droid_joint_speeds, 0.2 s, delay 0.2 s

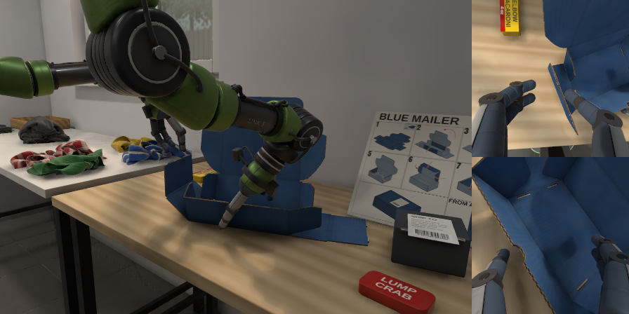R joints 5 5 72 26 -104 -17, 471 -127 54, 28 54 -80, 96 -7 28, 126, tips 0 -74 146, 12 70 147, -12 72 147. L joints -1 -14 111 44 -78 81, 458 130 169, 38 -6 -92, -1 -100 6, 45, tips 0 31 146, 12 -31 147, -12 -31 146. Torso joints 774. Base. Camera -72 -619 330, 70 68 -21, 70 -72 1

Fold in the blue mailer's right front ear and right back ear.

[-0.10, -0.06, 0.17, -0.28, -0.01, -0.04, 0.09, 0.000, 0.011, 0.001, 0.000, -0.019, 0.000, 0.000, -0.010, 0.002, 0.00, 0.01, 0.01, 0.00, -0.01, 0.01, 0.64, 0.000, 0.000, 0.000, 0.000, 0.000, 0.000, 0.000, 0.000, 0.000, 0.000, 0.000, 0.000, 0.00]
